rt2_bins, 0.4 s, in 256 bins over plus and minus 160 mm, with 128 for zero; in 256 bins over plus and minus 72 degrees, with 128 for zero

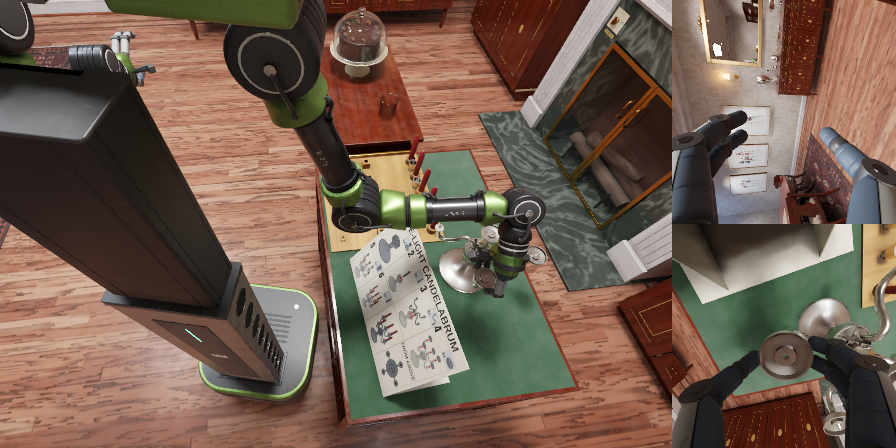R 46 -699 1014, 4 -1 -100, 99 11 4, 49, tips 0 -32 145, 12 34 146, -12 33 147. L 501 326 1233, 95 24 -18, -17 -4 -98, 80, tips 0 49 146, 12 -48 147, -12 -48 147. Base. Camera -347 -345 1817, 53 5 -85, 12 -99 2

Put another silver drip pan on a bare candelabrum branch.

0 128 127 122 128 128 128 186 128 128 128 128 128 128 128 128 128 128 128 128 128 128 128 93 128 128 128 128 128 128 128 128 128 128 128 128
